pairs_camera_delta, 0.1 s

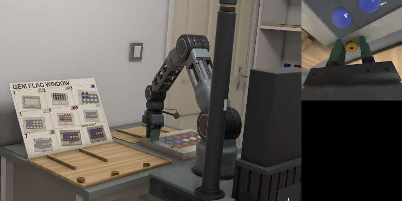R 8 154 1980, -7 98 18, 40 19 -90, 34. Base. Camera 561, 7 -98 -18

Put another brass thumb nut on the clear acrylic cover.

position x=+0 y=-5 z=-2 rotation rx=+0.0 ry=-0.2 rz=+0.0 | base forward=+0 left=+0 turn_left=+0.0
